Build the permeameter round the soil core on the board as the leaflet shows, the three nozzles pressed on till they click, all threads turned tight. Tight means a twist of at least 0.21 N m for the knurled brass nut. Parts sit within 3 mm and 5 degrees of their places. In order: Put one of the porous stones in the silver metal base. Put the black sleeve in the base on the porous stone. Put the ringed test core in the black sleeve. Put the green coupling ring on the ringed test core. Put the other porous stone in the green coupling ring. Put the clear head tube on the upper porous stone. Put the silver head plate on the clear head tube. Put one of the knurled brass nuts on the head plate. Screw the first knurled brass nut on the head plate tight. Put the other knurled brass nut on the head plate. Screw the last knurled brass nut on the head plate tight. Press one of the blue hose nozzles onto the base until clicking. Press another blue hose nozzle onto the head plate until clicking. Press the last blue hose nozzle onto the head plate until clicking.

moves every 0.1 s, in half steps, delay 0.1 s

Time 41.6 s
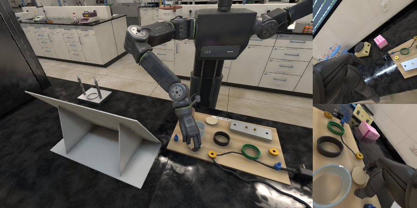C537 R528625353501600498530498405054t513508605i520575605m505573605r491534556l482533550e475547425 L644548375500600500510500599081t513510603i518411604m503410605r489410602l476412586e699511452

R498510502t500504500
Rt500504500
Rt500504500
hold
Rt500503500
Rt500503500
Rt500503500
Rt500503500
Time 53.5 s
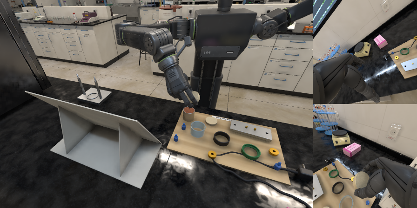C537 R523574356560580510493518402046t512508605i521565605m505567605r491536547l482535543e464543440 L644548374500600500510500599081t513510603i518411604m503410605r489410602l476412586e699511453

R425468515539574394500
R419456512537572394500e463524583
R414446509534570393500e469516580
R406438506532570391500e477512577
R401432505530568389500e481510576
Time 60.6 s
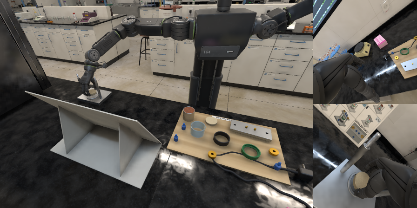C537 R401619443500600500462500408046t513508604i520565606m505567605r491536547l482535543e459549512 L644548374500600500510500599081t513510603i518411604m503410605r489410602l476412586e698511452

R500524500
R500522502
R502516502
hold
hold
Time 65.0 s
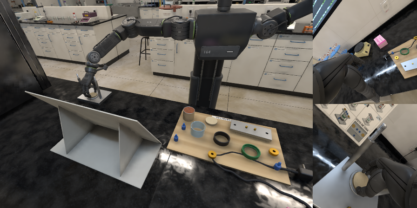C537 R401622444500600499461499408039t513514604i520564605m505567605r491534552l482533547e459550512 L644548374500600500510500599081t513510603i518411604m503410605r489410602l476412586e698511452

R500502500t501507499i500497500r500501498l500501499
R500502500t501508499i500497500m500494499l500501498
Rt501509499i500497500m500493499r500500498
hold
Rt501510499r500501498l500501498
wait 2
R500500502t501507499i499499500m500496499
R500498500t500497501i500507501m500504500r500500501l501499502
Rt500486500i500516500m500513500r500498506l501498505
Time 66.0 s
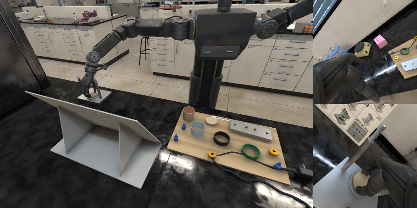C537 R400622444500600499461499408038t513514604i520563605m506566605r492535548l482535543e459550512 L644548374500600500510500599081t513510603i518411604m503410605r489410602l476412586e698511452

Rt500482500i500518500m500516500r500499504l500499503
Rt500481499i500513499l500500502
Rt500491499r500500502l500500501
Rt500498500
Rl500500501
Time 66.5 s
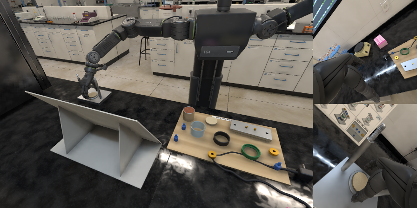C537 R400622444500600499462499408075t513495604i520582605m506582605r492534552l482533547e459550512 L644548374500600500510500599081t513510603i518411604m503410605r489410602l476412586e698511452

R502486502r500500502l500500501
R502466502l500500501
R506432501l500500501e510488521
R510392498l500500501e515476528
R521364492500498500500
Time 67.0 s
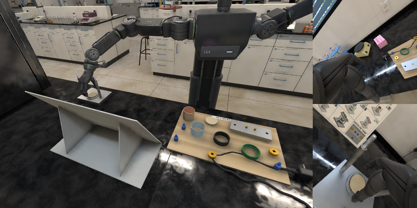C537 R401616443500600499462499408074t513496605i520583605m506582605r492534555l482533549e459549513 L644548374500600500510500599081t513510603i518411604m503410605r489410602l476412586e698511452

R536348484500496500500
R554362474500492500500
R575390463500490500500
R597432451500488500500
R621472437500484500500
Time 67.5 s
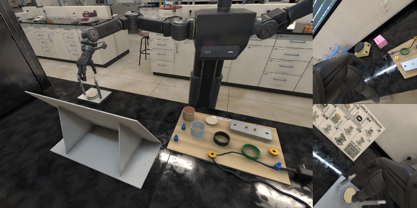C537 R409590439499600499465499406074t513496605i520583605m506582605r492534555l482533550e463542518 L644548374500600500510500599081t513510603i518411604m503410605r489410602l476412586e698511452

R640502427500482500500
R651518422500478498500
R657526419500478498500
R659528418500478498500e482498465
R660528418500476498500e474510454
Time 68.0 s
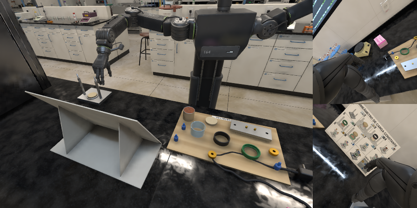C537 R436591424498600499477499403074t513496605i520583605m506582605r492534555l482533550e463538518 L644548374500600500510500599081t513510603i518411604m503410605r489410602l476412586e698511452

R660528418500476498500
R660526418500476498500
R659526418500476498500
R657526419500476498500
R657526421500478498500
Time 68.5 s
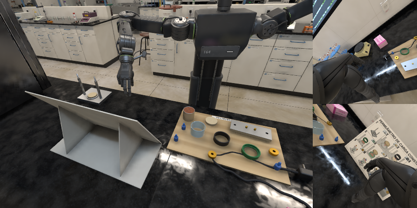C537 R468596407499600500493500400074t513496605i520583605m506582605r492534555l482533550e457541505 L644548374500600500510500599081t513510603i518411604m503410605r489410602l476412586e698511452

R657526421498478498500
R657526421498478498500
R657526421498476498500
R657526421498476498500
R657526421500478500500e533568334
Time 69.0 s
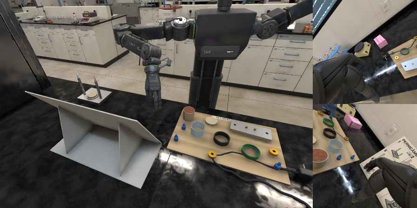C537 R499602390500600500509500400074t513496605i520583605m506582605r492534555l482533550e452551478 L644548374500600500510500599081t513510603i518411604m503410605r489410602l476412586e698511452

R655526421500480500500e549560335
R655526421500480500500
R655526421498482500500
R655524421498484500500
R655526421498486500500
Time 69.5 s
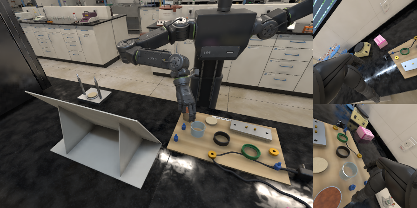C537 R529608374500600501522501402074t513496605i520583605m506582605r492534555l482533550e462564446 L644548374500600500510500599081t513510603i518411604m503410605r489410602l476412586e698511452

R646526426498488498500e610532384
R629524433498490498500
R603522448
R574518461498494500500
R547514476
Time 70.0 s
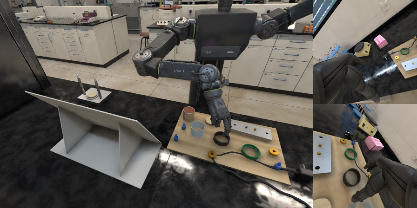C537 R556613360500600501529501404074t513496605i520583605m506582605r492534555l482533550e482571423 L644548374500600500510500599081t513510603i518411604m503410605r489410602l476412586e699511452

hold
hold
hold
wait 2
R498500502
hold
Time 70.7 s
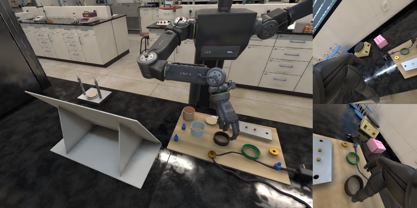C537 R560614357500600500530500405074t513496605i520583605m506582605r492534555l482533550e488572419 L644548374500600500510500599081t513510603i518411604m503410605r489410602l476412586e699511453

R496502503
R494502503
hold
hold
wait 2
R496510503
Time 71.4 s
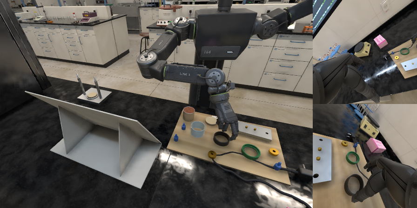C537 R560615358500600500530500405074t513496605i520583605m506582605r492534555l482533550e488572420 L644548374500600500510500599081t513510603i518411604m503410605r489410602l476412586e699511452

R492522501500502498500
R492540501
R494552501
R496550503
R498540502
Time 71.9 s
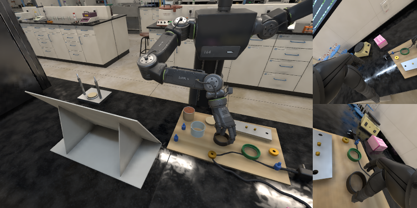C537 R559621357500600500530500404074t513496605i520583605m506582605r492534555l482533550e488575421 L644548374500600500510500599081t513510603i518411604m503410605r489410602l476412586e699511452

R498522502
hold
hold
R498500502
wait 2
Rt500504500i500494500m500495500
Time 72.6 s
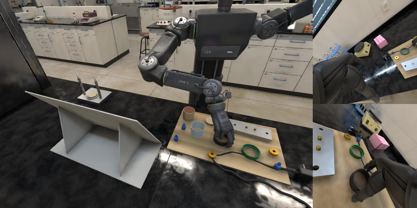C537 R559625357500600500529500404074t513496605i520583605m506582605r492534555l482533550e488577422 L644548374500600500510500599081t513510603i518411604m503410605r489410602l476412586e699511452

hold
Ri500494500m500495500
Rt500503500i500494500m500495500
Rt500503500i500494500m500495500
Rt500503500i500494500m500495500
Rt500503500i500494500m500495500
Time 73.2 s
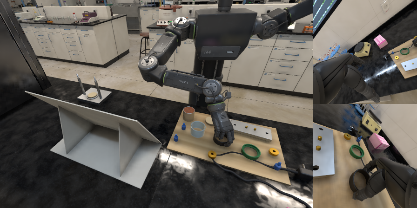C537 R559625357500600500529500404060t513501605i520573605m506574605r492534555l482533550e488578422 L644548374500600500510500599081t513510603i518411604m503410605r489410602l476412586e699511452

Rt500498500i500499500m500495500
Rm500495500
Rt500505500i500498500m500499499
Rt500515500i500494500m500497499r500500498l501500499
Rt501522500i499491500m500494499l501500498
Ri499490500m499492499r500500497
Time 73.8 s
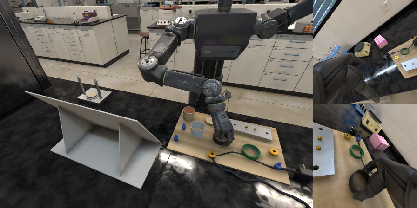C537 R559625357500600500529500404056t513502605i520570605m506571605r492534555l482533549e488578422 L644548374500600500510500599081t513510603i518411604m503410605r489410602l476412586e699511452

Rt501519499i499489499m499490498l500500498
Rr500500498l500500498
Rr500500498
Rm500491499r500500498l500500498
hold
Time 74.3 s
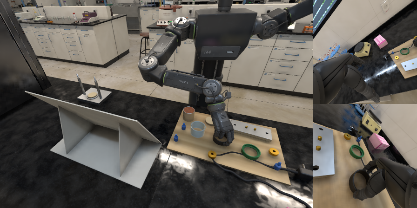C537 R559625357500600500529500404054t513503605i520569605m505570605r492534551l482533546e488578422 L644548374500600500510500599081t513510603i518411604m503410605r489410602l476412586e699511452

R498496502r500500498l500501498
R496478503
R492456503
R477426510500502500500r500501498l500501499e476460500
R454408518500504500500e457450511
R420410530500508500500e433448534
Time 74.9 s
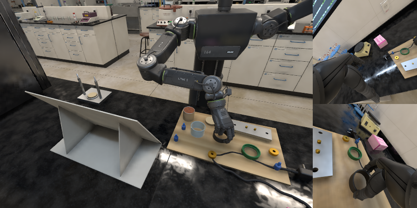C537 R558620358500600500529500404054t513503605i520569605m505570605r492534549l482534544e487575422 L644548374500600500510500599081t513510603i518411604m503410605r489410602l476412586e699511452

R387426540500512500500e415454559
R360450548500516500500r499501499
R345470555502518500500
R337482558502520500500
R334486561502520502500
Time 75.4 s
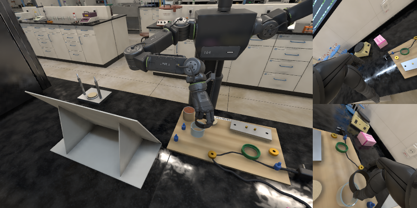C537 R537606365501600499521499402054t513503605i520569605m505570605r491535547l482535543e470566434 L644548374500600500510500599081t513510603i518411604m503410605r489410602l476412586e699511453

R334488559500522502500
R334488561500522502500
R334488561502522500500
R336486562502522500500
R338482564502522500500
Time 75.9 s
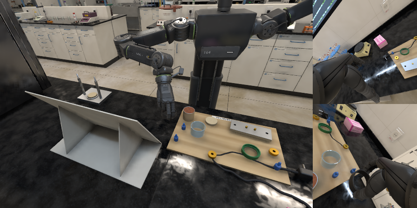C537 R504604376501600499507499400054t513503605i520569605m505570605r491535547l482535543e456559460 L644548374500600500510500599081t513510603i518411604m503410605r489410602l476412586e698511452

R341476568500522502500
R344470575500522502500
R349466580500522502500
R354460586500522500500e511452610
R359456591500522500500e518458606
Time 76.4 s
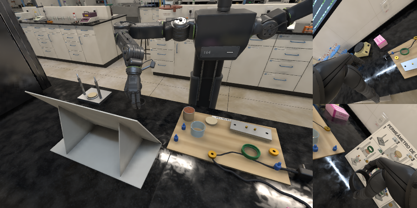C537 R472600390500600499492499400054t513503605i520569605m505570605r491535547l482535543e452549485 L644548374500600500510500599081t513510603i518411604m503410605r489410602l476412586e698511452

R364450596500522500500e523466602
R367446600500522500500
R369444601500520500500
R371444603500520502500
R371444603500518502500
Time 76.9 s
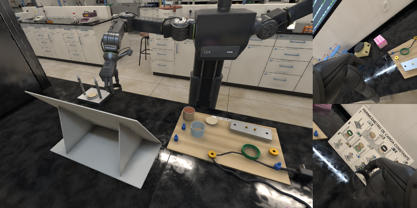C537 R445590408501600499478499403054t513503605i520569605m505570605r491535547l482535543e457541506 L644548374500600500510500599081t513510603i518411604m503410605r489410602l476412586e698511452

R371444603502516502500
R373444601502514500500
R379448598500512500500
R390468590500510500500
R404498579500508502500
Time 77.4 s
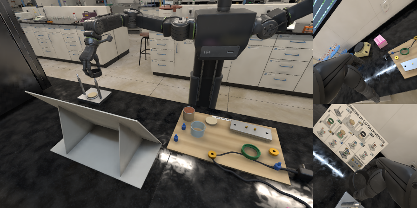C537 R419579428501600499467500406054t513503605i520569605m505570605r491535547l482535543e461539515 L644548374500600500510500599081t513510603i518411604m503410605r489410602l476412586e698511452

R420544566500508502500
R434588554
R452624541
R466644528
R481644517502502502500
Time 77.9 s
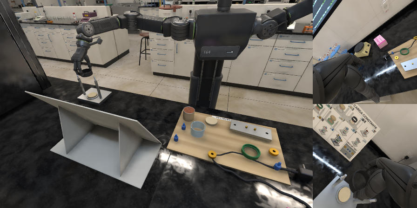C537 R402589441501600499463499407054t513503605i520569605m505570605r491535547l482535543e461542516 L644548374500600500510500599081t513510603i518411604m503410605r489410602l476412586e698511452

R490628510
R497598507
R501570504
R503540504
hold
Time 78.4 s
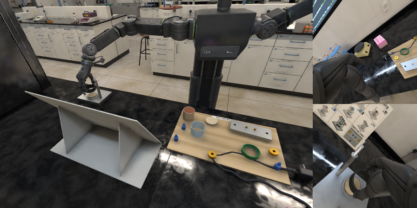C537 R399613443500600500462500407054t513503605i520569605m505570605r491535547l482535543e459548513 L644548374500600500510500599081t513510603i518411604m503410605r489410602l476412586e698511452

hold
hold
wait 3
R504496499
hold
Rt500519499i498490499m501492499r500501500
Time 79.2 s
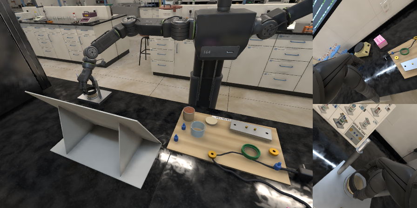C537 R400615443500600500462500407054t513503605i520569605m505570605r491535547l482535543e459548512 L644548374500600500510500599081t513510603i518411604m503410605r489410602l476412586e698511452

hold
hold
R502498502
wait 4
R500506502
R500516502
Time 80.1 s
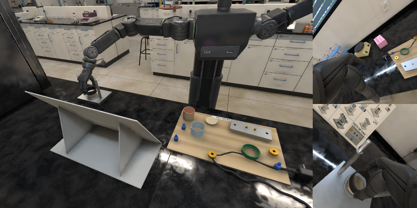C537 R400615443500600500462500407054t512503605i519569605m506570605r491536547l482535543e459548512 L644548374500600500510500599081t513510603i518411604m503410605r489410602l476412586e698511452

R500522502
R500524502
R500522502
R502518502
R502512502
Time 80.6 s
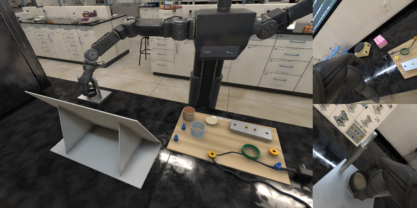C537 R400619443500600500462500407054t512503605i519569605m506570605r491536547l482535543e459550511 L644548374500600500510500599081t513510603i518411604m503410605r489410602l476412586e698511452

hold
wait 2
Rt502519499
hold
hold
R502496502t501510500i500495499m500496499
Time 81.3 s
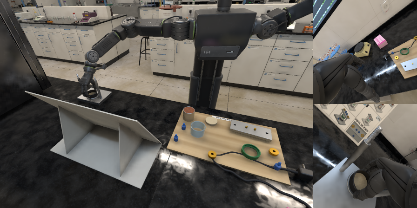C537 R400621443500600500462500407055t512503605i519569605m506570605r491536547l482535543e458550511 L644548374500600500510500599081t513510603i518411604m503410605r489410602l476412586e698511452

R502494502t499500500i500499500m500499500
Rt499499500i500501500m500501500
R500492502t500499500i500502500m500502500
R502476502t500499500i500502500m500503500
R502452502t500498500i500503500m500503500
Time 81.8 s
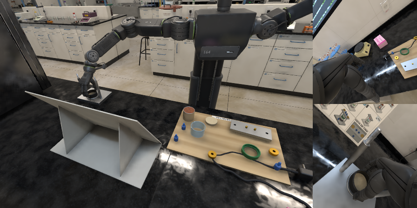C537 R400620443500600500462500407058t512500604i520571605m506571605r491536547l482535543e459550511 L644548374500600500510500599081t513510603i518411604m503410605r489410602l476412586e698511452

R510414498498498500500t500493500i500511500m500511500r500498502l500500501e510484523
R517380495498496500500t500494500r500499502l501498503
R535362490500490500500t501498500r500498505l500498504
R556364482500484500500t501502500r500499505l500499502
R582392472500476500500r500500503l500500501
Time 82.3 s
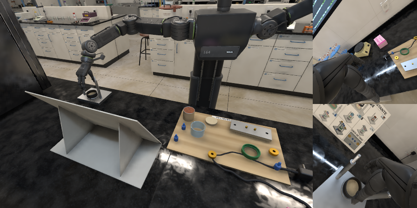C537 R402604442500600499464499407076t512494604i520582605m506582606r491535550l482533546e461546515 L644548374500600500510500599081t513510603i518411604m503410605r489410602l476412586e698511452

R609426461500468500500r500500502l500500501
R634458453500458498500r500500502
R651476446500450498500l500500501
R663484442500446498500r500500502l501500501
R666486439500444498500l501500501
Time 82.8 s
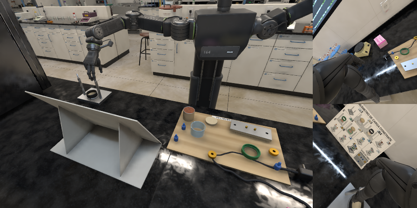C537 R423589434499600500485500401074t513496605i520582605m506583605r491534554l481533548e464542520 L644548374500600500510500599081t513510603i518411604m503410605r489410602l476412586e698511452

R670490439500442498500l501500501e489508484
R670494439500440498500l500500501e480514467
R670502439500440498500l500500501
R668510439500440498500l500500501
R668520439499440496500
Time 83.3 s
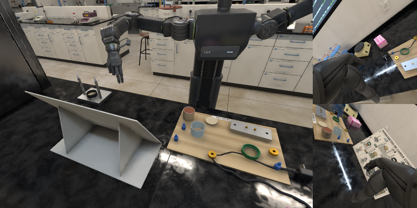C537 R455587422499600500524500403074t513496605i520582605m506583605r492534556l482533549e462543517 L644548374500600500510500599081t513510603i518411604m503410605r489410602l476412586e698511452

R666528441499440496500
R666536441499442496500
R666542441500444498500
R665548442500448498500
R665548442500452498500
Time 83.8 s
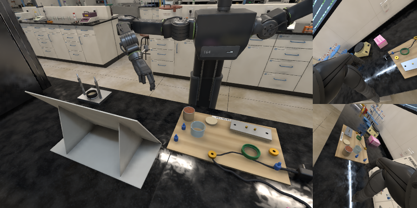C537 R487593409500600500560500420074t513496604i520582605m506583605r492534556l482533550e454545498 L644548374500600500510500599081t513510603i518411604m503410605r489410602l476412586e698511452

R663550444498458498500
R659548446498464498500
R646544451498470498500e520544353
R627540458500476498500
R596532467500484498500
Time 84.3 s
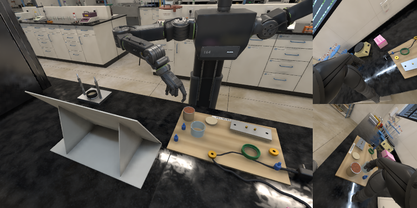C537 R518603398500600501580500440074t513496604i520582605m506583605r492534556l482533550e453554468 L644548374500600500510500599081t513510603i518411604m503410605r489410602l476412586e698511452

R568526480498490498500
R539518489
hold
hold
R502500502
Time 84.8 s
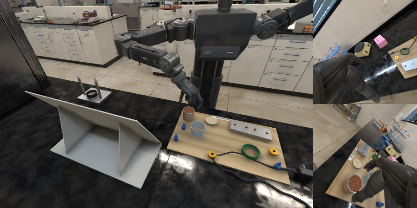C537 R532608393500600500584500446074t513496604i520582605m506583605r492534556l482533550e457558455 L644548374500600500510500599081t513510603i518411604m503410605r489410602l476412586e698511452

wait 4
R499500504
hold
hold
hold
R498510502t500503500i500497500m500498500
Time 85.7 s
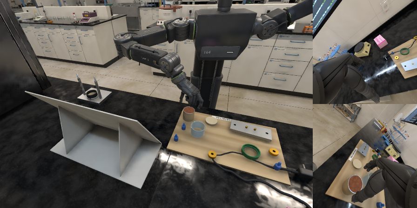C537 R532608393501600500584499446074t513496604i520582605m506583605r492534556l482533550e457559455 L644548374500600500510500599081t513510603i518411604m503410605r489410602l476412586e698511452

R498524502500498502500t500505500i500494500m500495500
R498542502t500505500
R499552504t500505500i500495500m500495500
R501550504500500500500t500505500i500494500m500495500
R500538502t500505500i500494500m500495500
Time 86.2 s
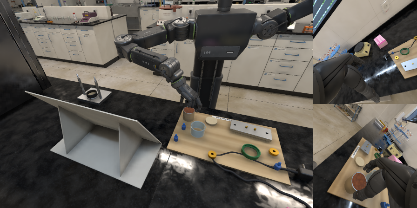C537 R532614393500600500585500447061t513502605i520575605m506577605r492534556l482533550e457560455 L644548374500600500510500599081t513510603i518411604m503410605r489410602l476412586e698511452

R500524502t500504500i500495500m500495500
Rt500504500i500495500m500495500
Rt500504500i500495500m500495500
Rt500504500i501500500m500495500
Rt500501500i500499500m500499500
Rt500507500i500496500m500497499r500500499
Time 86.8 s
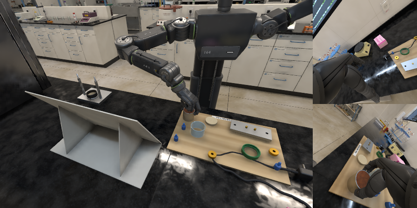C537 R532619393500600500585500447049t513508605i520570605m506570605r492534556l482533550e458562454 L644548374500600500510500599081t513510603i518411604m503410605r489410602l476412586e698511452

Rt501514499i499492500m499494499r500500497l500500498
Rt501519498i499490499m499491498l501500498
hold
Rt501519497i499489499m500490498r500500498l501501498
Rr500500498
Rr500500498l500500498
Rr500500498l500500498
hold
R496488503r500500498l500500498
R492468503500502500500
